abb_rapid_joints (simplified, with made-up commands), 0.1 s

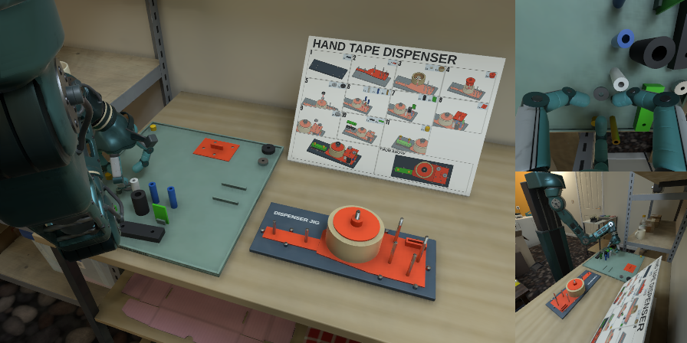R joints -41 24 98 -39 -103 -123, 449 237 37, 0 0 -100, -86 51 0, 36, tips 0 -27 136, 23 13 137, -23 13 137. Torso joints 625. Base. Camera -103 -281 614, 73 27 -63, 33 -94 -1
MoveAbsJ [-41.5,23.8,97.6,-38.9,-103.3,-123.3], v10, fine, tool0;
g_MoveTo 36.4;
Set_thumb [0.0,-26.6,136.3];
Set_index [22.9,13.2,136.6];
Set_middle [-23.0,13.3,136.6];
Set_torso [625.3];
Set_base [0.0,0.0,0.0];

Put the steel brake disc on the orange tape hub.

MoveAbsJ [-41.5,22.3,94.8,-38.4,-99.9,-120.5], v150, fine, tool0;
Set_thumb [0.0,-26.4,137.0];
Set_index [22.0,13.0,136.7];
Set_middle [-22.9,13.6,136.5];
Set_base [-0.1,0.0,0.0];
